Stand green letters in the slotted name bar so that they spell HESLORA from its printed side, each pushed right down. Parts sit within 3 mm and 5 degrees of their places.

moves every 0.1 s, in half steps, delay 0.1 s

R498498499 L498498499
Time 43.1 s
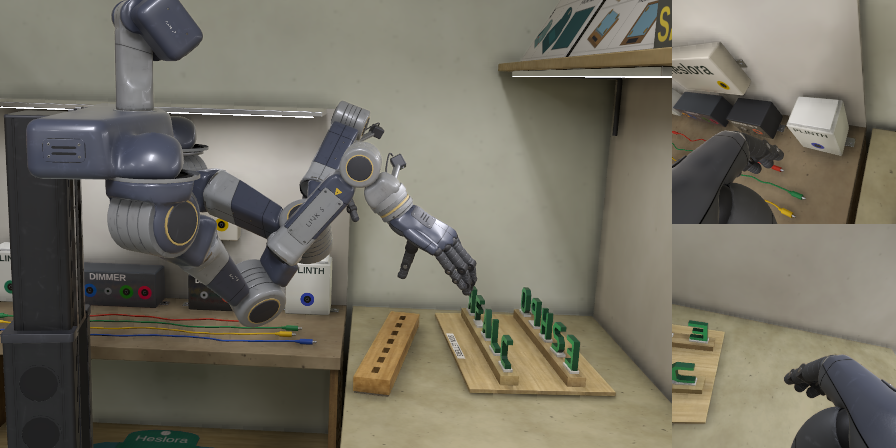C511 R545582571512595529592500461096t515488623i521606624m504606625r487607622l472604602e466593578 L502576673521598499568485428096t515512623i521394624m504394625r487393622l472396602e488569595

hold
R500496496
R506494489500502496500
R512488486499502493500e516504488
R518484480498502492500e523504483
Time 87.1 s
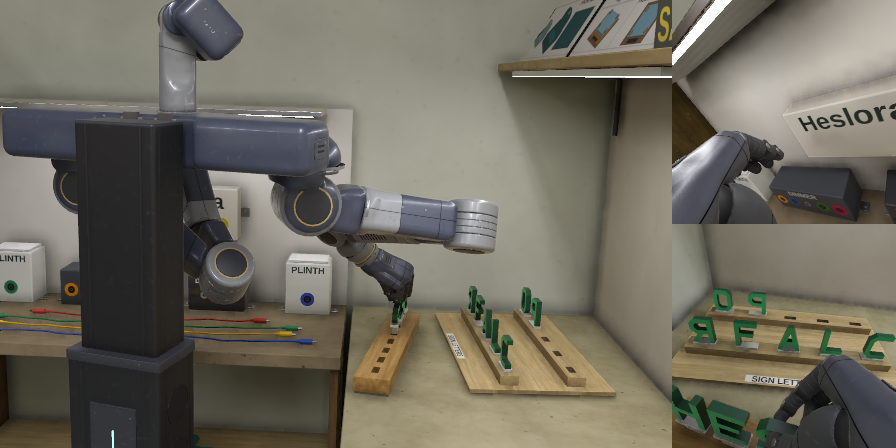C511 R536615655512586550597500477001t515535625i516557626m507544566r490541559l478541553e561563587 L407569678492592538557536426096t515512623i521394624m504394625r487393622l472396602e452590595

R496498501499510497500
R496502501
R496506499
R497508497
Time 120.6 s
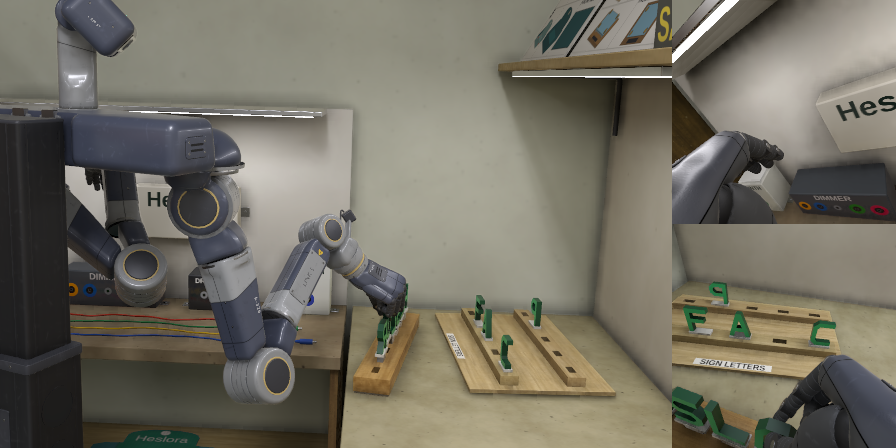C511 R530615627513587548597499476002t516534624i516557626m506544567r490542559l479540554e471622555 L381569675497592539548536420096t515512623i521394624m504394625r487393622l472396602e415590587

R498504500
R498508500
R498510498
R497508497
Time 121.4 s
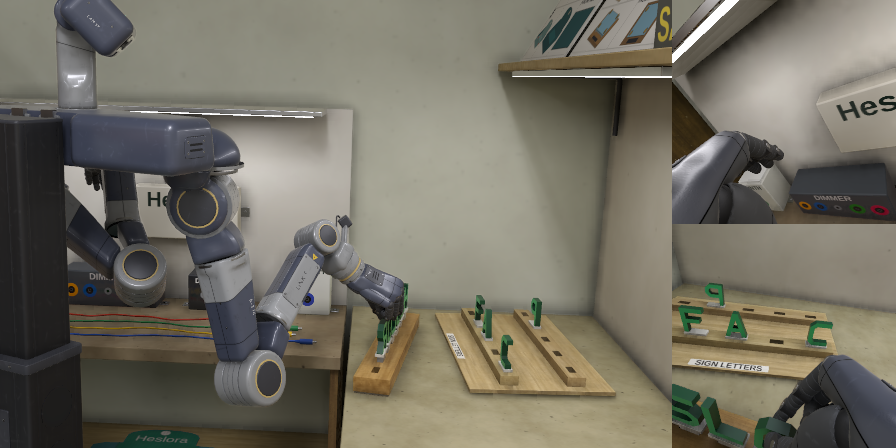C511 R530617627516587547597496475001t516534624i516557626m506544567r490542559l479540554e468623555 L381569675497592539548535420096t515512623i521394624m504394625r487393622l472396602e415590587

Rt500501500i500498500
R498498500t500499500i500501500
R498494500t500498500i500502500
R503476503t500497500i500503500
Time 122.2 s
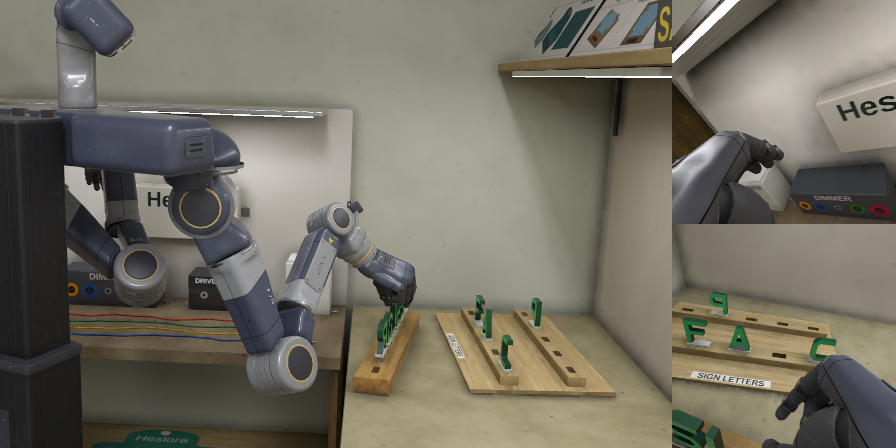C511 R539609632512590542598497479019t516523625i515569626m506543569r490541561l478540555e487615559 L381569675497592539548536420096t515512623i521394624m504394625r487393622l472396602e415590587

R593484541487488503500i500505499m500499504r500499503l500500502e582440528
R595490542487486503500t500499500m500501504
R595494542485486503500r500500502l500500502
R595498544485488503500
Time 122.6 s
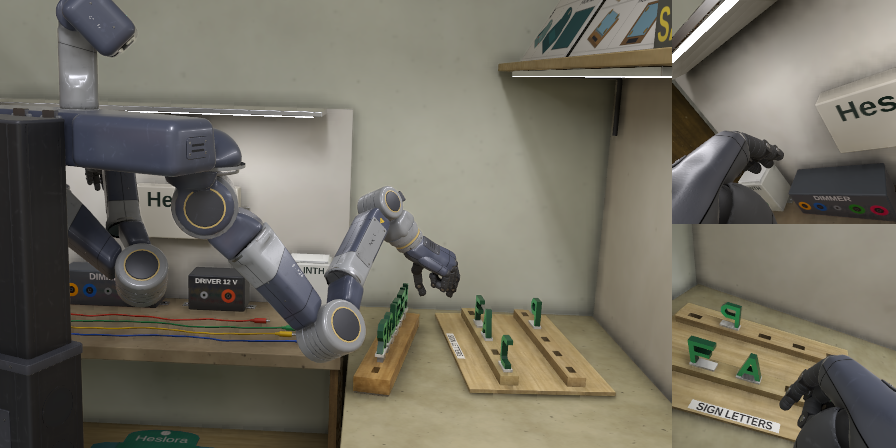C511 R558607639506594534599498488025t515519624i515574625m506543573r490540564l478540557e500605564 L381569675497592539548536420096t515512623i521394624m504394625r487393622l472396602e415590587

R595502544485488501500r500501502
R593510541485488501500l500500501
R586516537488488499500
R564524526492492498500l501499501
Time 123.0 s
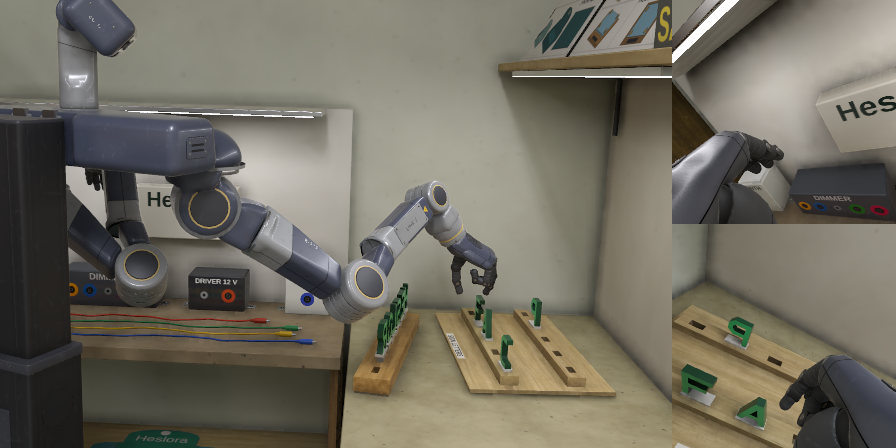C511 R580609650500597523600500498025t515519624i515574625m506543574r490540566l478540559e511587577 L381569675497592539548536420096t515512623i521394624m504394625r487393622l472396602e415590587

R538530515496496499500
R515522505498498498500
hold
R498502498
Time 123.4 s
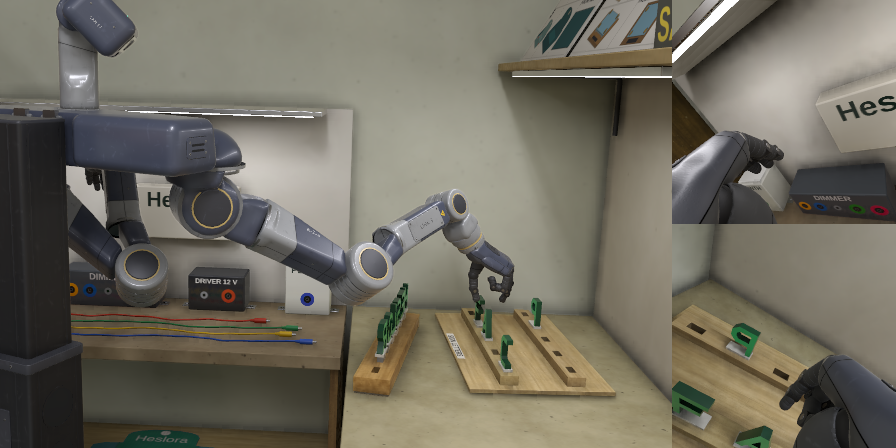C511 R586613652500598521600500501025t515519624i515574625m506543574r490540566l479539559e512584580 L381569675497592539548536420096t515512623i521394624m504394625r487393622l472396602e415590587

hold
hold
R498514502t500505500i500497500e502498498
R497528503i500490500
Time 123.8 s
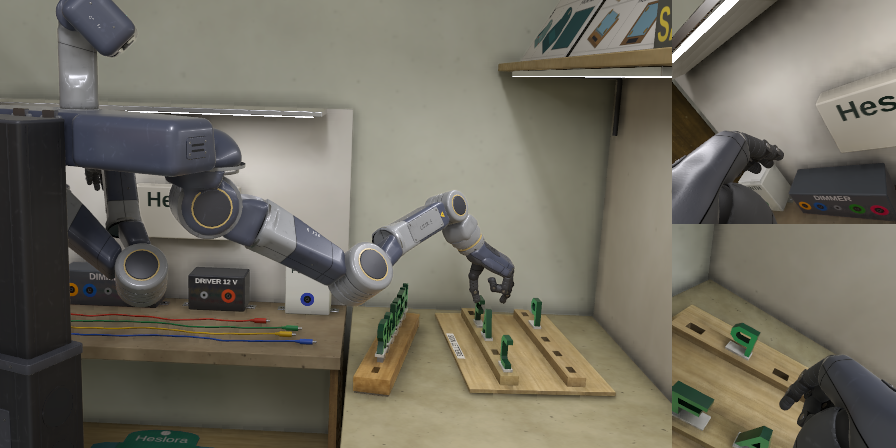C511 R586615652500598521600499501024t515520625i515574625m506543574r490540566l479539559e512584580 L381569675497592539548535420096t515512623i521394624m504394625r487393622l472396602e415590587

R497532503t500505500
R497530503500498500500t500505500i500496500
R498518502t500504500i500498500
R498504502t500502500i499500500
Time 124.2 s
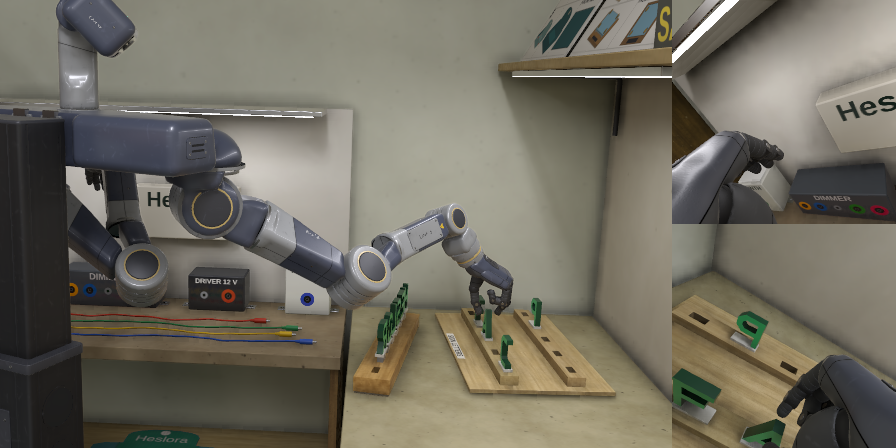C511 R586621653500598521600500501014t515526625i515566625m506543574r490540566l479539559e511586580 L381569675497592539548536420096t515512623i521394624m504394625r487393622l472396602e415590587

Rt500504499i500495499m500500499r500500499
Rt500502500i500499500m499500500
Rt500504499i501497499m500500499
Rt499503500i500497500m500500501
Rt500504500
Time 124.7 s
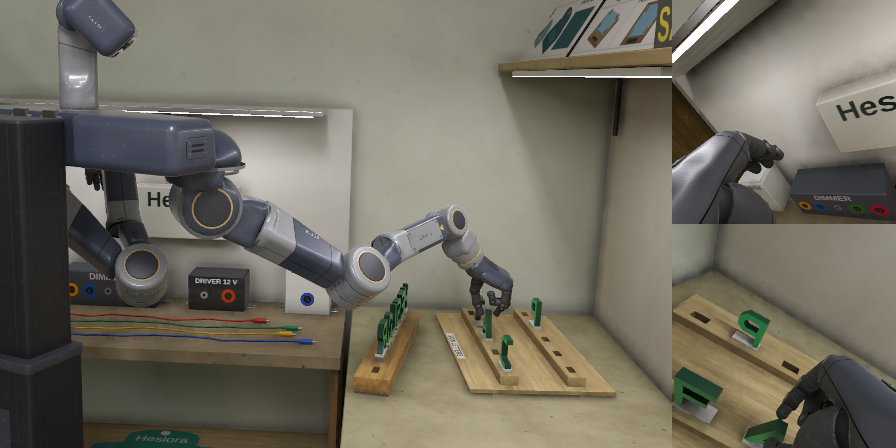C511 R586622653500598521600500501008t515530624i516563625m506543573r490540566l479539559e511586581 L381569675497592539548536420096t515512623i521394624m504394625r487393622l472396602e415590587

Ri500498501
Rt500503500i500497500
Rt500504500i501496500
Ri501495500
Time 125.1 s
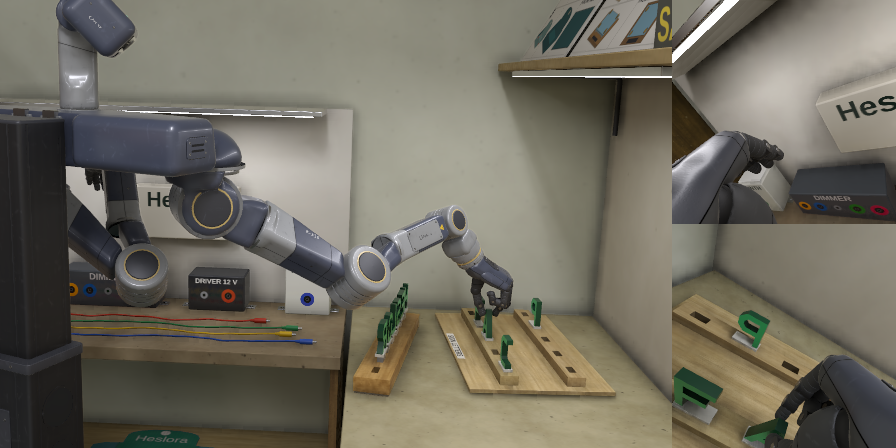C511 R586622653500598521600500501003t515534624i516559625m506543574r490540566l479539559e511586581 L381569675497592539548536420096t515512623i521394624m504394625r487393622l472396602e415590587

Rt499500500i500499500
Rt500504498i500496498m500500498r500500499l500500499
Rt500505498m500500497r500500497l500500497
R496496499t501507498i501495498m500500497
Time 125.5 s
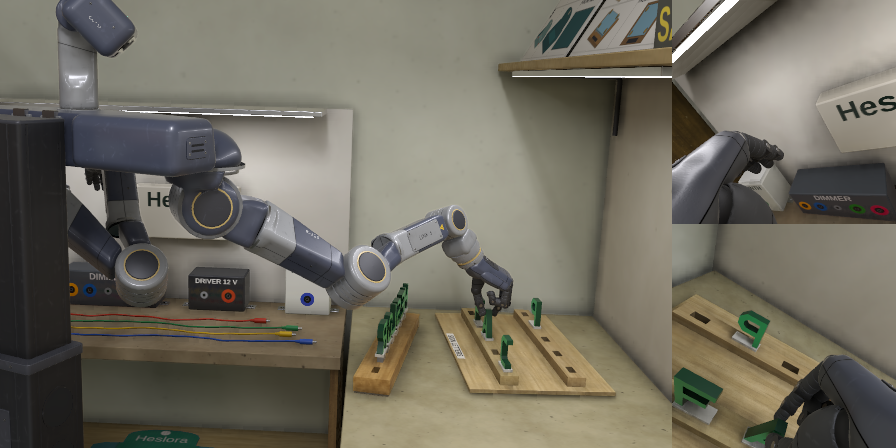C511 R586622653500598521600500501002t515534624i516558625m506544574r490540565l479539559e511586581 L381569675497592539548536420096t515512623i521394624m504394625r487393622l472396602e415590587

R496484499t501506499i501495499m500500497r500500497l501500498
R497470497m500500497r500500497l501501498
R493460494m500500497l500501498
R486456489500502500500m500500497r500501498
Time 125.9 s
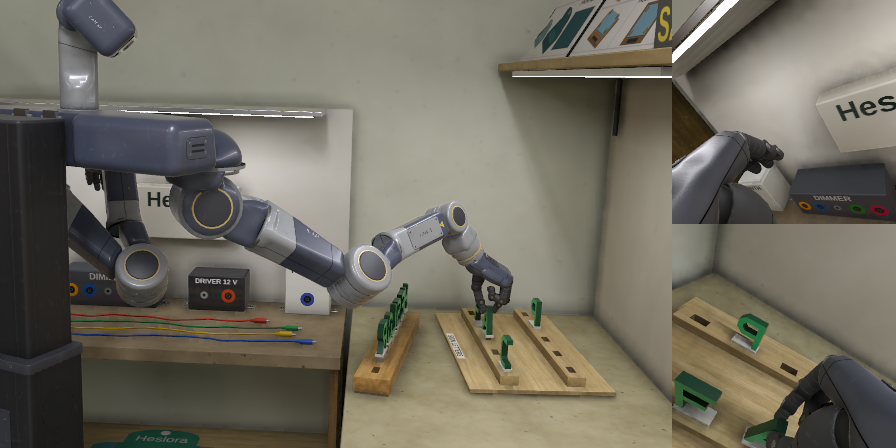C511 R586619653500598521600500501001t515535624i516558625m506544570r490540562l479540556e511585581 L381569675497592539548536420096t515512623i521394624m504394625r487393622l472396602e415590587

R463456471500504500500
R439458452500506500500
R424460438500508502500
R417462430500508502500e487536448
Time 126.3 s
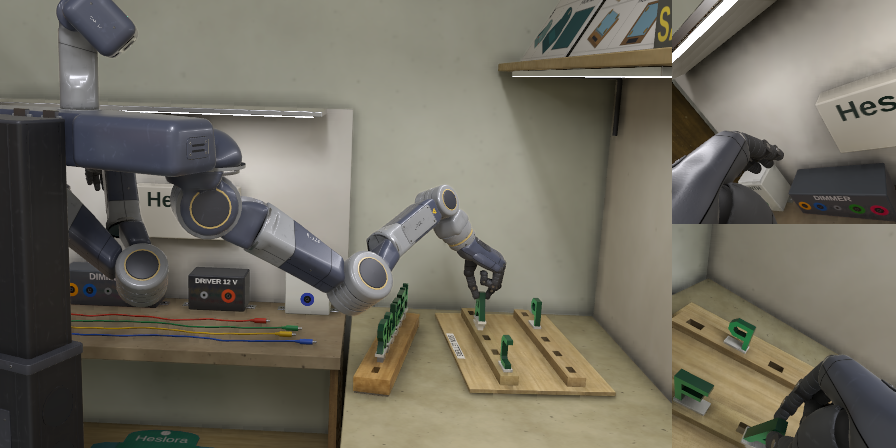C511 R577609646501598521600499498001t515535624i516558625m506544567r490541560l478540554e510591572 L381569675497592539548535420096t515512623i521394624m504394625r487393622l472396602e415590587

R415460432500508500500e486530452
R416454434500510500500e487522464
R420448435498510502500m500500499r500501499l500500499e493514474
R424448438498508502500e498506481
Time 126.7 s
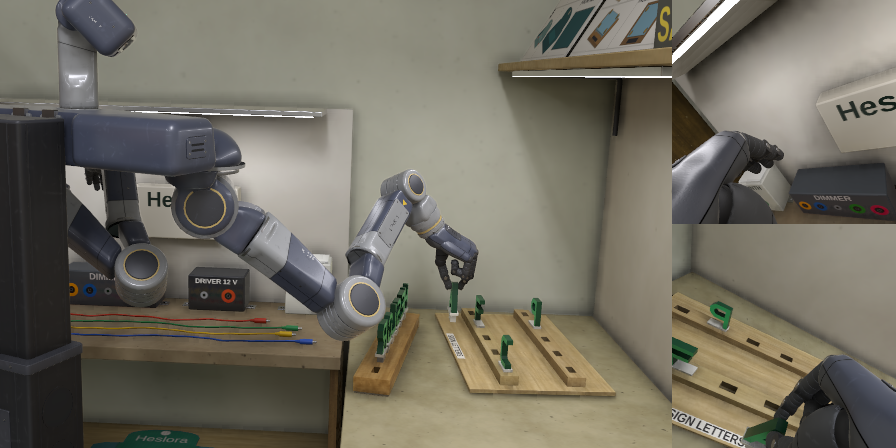C511 R560599631503598521600499490001t515535624i516558625m507544567r490541560l478540554e508597563 L381569675497592539548535420096t515512623i521394624m504394625r487393622l472396602e415590587

R436458449500506502500e499502485
R446468457500506502500
R451468464500504502500e520474467
R444470457500504500500e547420408
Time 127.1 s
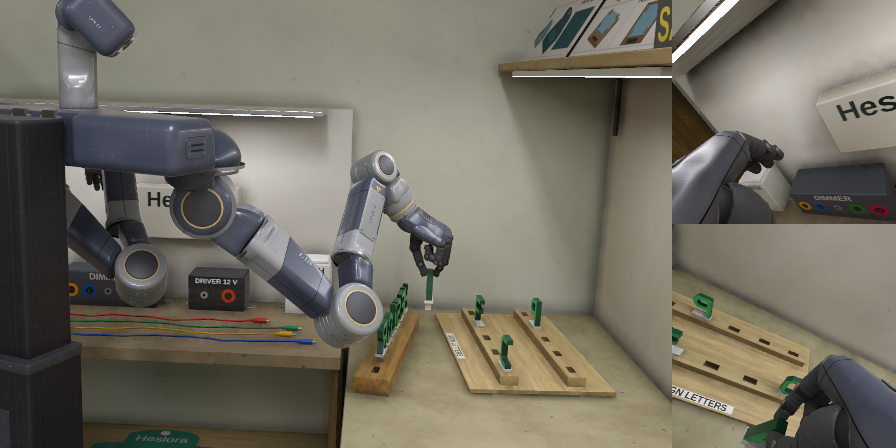C511 R547591621504598521599499485001t515535624i516558625m507544567r490542559l478540553e509595558 L381569675497592539548536420096t515512623i521394624m504394625r487393622l472396602e415590587

R429478441500508502500e549382370
R416498426497510503500e525392379
R412518425497510503500e499426402
R427546443500508502500e483456418
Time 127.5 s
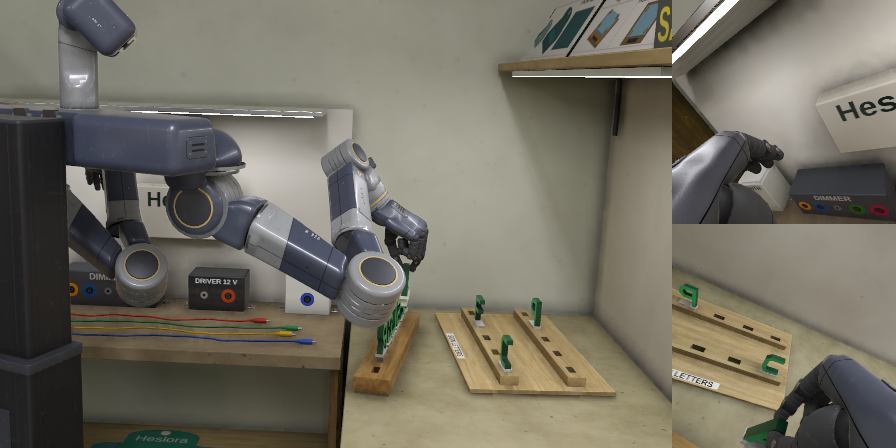C511 R532589608505598520598499480001t515535624i516558625m507544567r490542559l478540553e514575534 L381569675497592539548536420096t515512623i521394624m504394625r487393622l472396602e415590587

R452576465e477470429
R475592482e478478444
R490588492e481496467
R495570497500500502500e485512482
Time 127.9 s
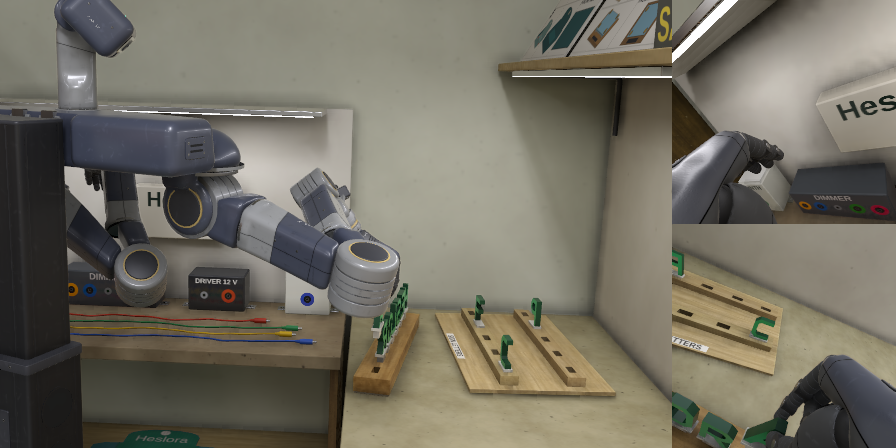C511 R523605601506598520597499477001t515535624i516558625m507544567r490542559l478540553e510571522 L381569675497592539548536420096t515512623i521394624m504394625r487393622l472396602e415590587

R496552499e490516492
R498530500
R496512499
hold
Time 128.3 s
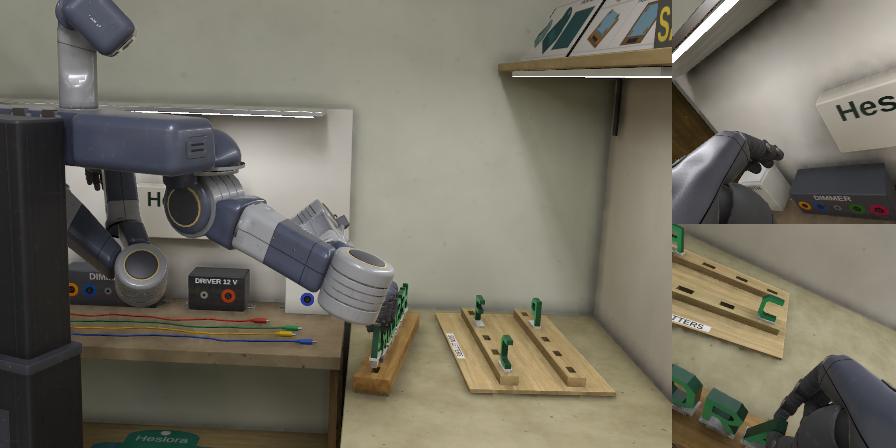C511 R523615601505598520597500477001t515535624i516558625m507544567r490542559l478540553e508573520 L381569675497592539548535420096t515512623i521394624m504394625r487393622l472396602e415590587

hold
hold
R498498498498504498500
R498498498495508495500
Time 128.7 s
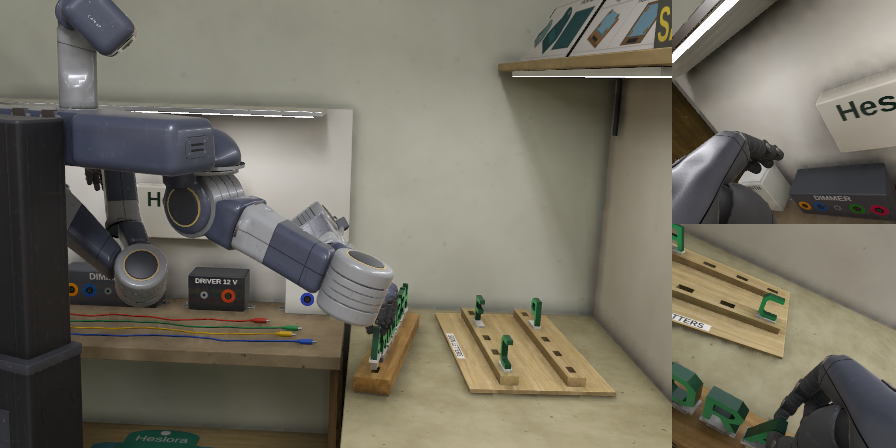C511 R523616601505598520597500477001t515535624i516558625m507544567r490542559l478540553e508574520 L381569675497592539548536420096t515512623i521394624m504394625r487393622l472396602e415590587

R498502500497506497500
R498504500t502505498
R498508500
R496512499
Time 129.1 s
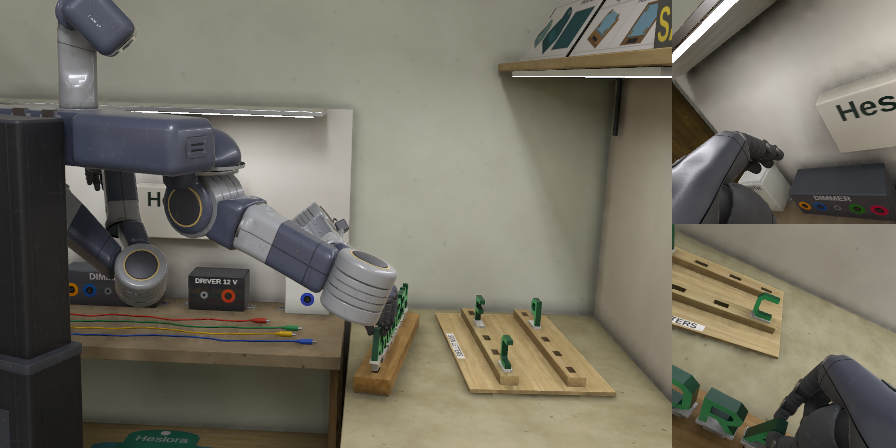C511 R523616601507598518596498473001t516535624i516558625m507544567r490542559l478540553e509574523 L381569675497592539548535420096t515512623i521394624m504394625r487393622l472396602e415590587

hold
R496504499
hold
hold
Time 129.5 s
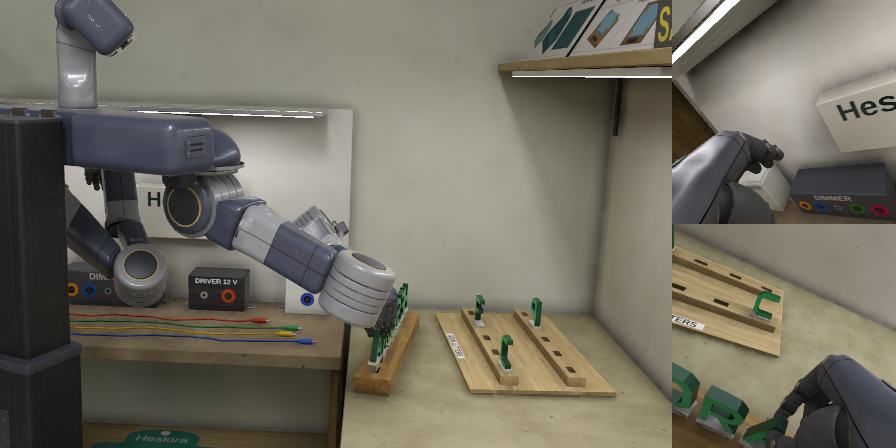C511 R523617601508598518596497473000t517536623i516558625m507544567r490542559l478540553e509575523 L381569675497592539548535420096t515512623i521394624m504394625r487393622l472396602e415590587

R498496500
R496490499
R496490499
hold
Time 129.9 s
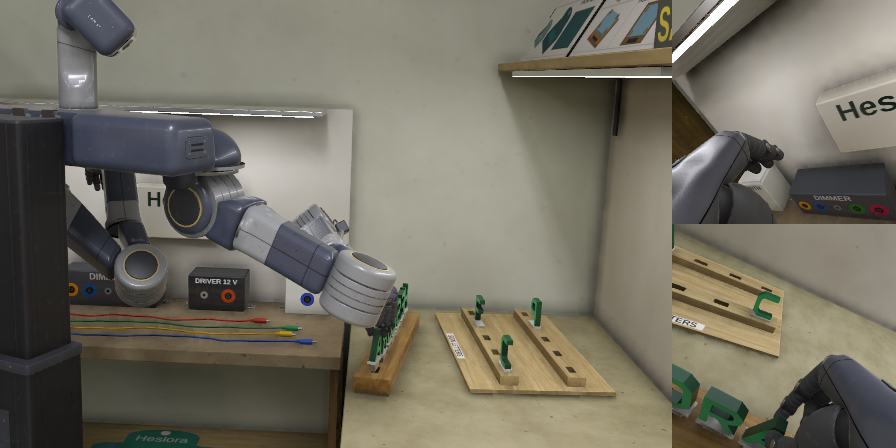C511 R523617601507598518596498473001t517535624i516558625m507544567r490542559l478540553e509575523 L381569675497592539548536420096t515512623i521394624m504394625r487393622l472396602e415590587

hold
Rt499505499i500494498
hold
R498498500499496496500
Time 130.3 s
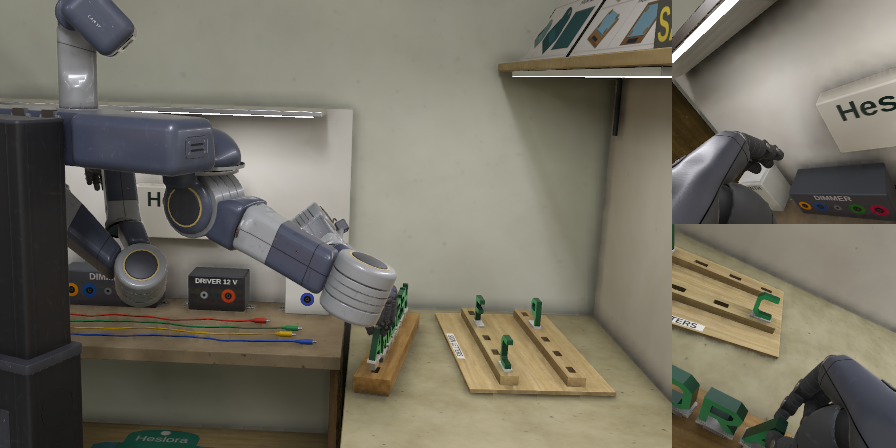C511 R523616601507598518596498473001t516535624i516558625m507544567r490542559l478540553e509574523 L381569675497592539548536420096t515512623i521394624m504394625r487393622l472396602e415590587

R496498499497492493500
R497498497498490491500
R497500497498490491500
R496502499
